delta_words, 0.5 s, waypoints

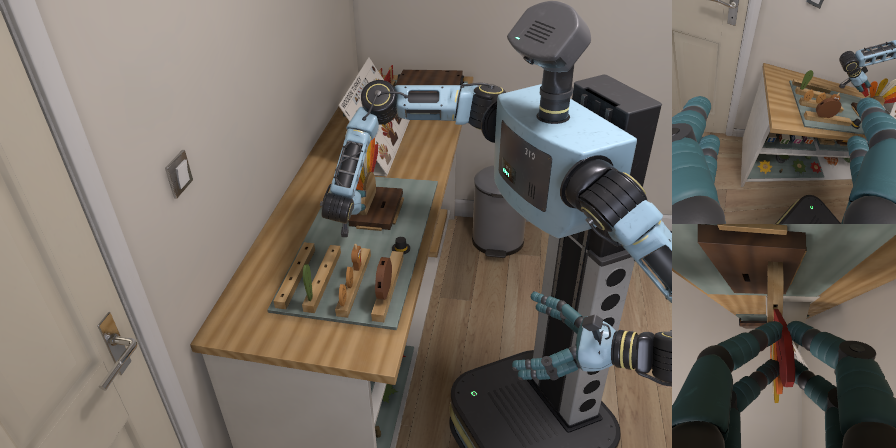R -51 965 1460, 14 47 87, -99 0 16, 1, tips 19 -8 131, 19 9 131, -19 7 130, -19 -10 130. L 261 804 743, -83 23 50, 41 -35 84, 112, tips 19 66 131, 19 -66 131, -19 -66 131, -19 66 131. Base. Camera 1125, -6 58 81, 100 10 0

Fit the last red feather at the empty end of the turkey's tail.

R right 4 down 8 away 13 tipnear 1 ccw 1 close 1t500510495i500484493m500487493r500513494 L right 0 tipaway 0 B500500500
